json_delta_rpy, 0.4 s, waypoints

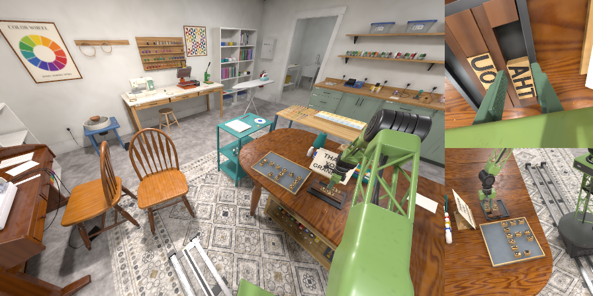R 954 -221 33, 0 -1 -100, 93 -38 0, 40. Base. Camera 21 228 879, 75 31 -59, 38 -93 0

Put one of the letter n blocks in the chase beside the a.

{"arm": {"position": {"x": -9.5, "y": 49.4, "z": 19.8}, "rotation": {"roll": 0.2, "pitch": -0.4, "yaw": 0.0}, "grip": 0.41}}
